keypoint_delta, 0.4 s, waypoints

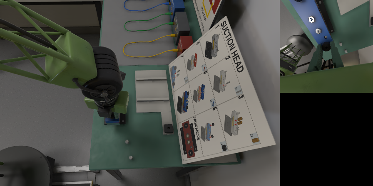R -81 578 231, 0 100 0, 99 0 -15, 24. Base. Camera 674, 2 88 48, 100 -2 0

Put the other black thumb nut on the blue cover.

R500500500530500507470500493 B500500500
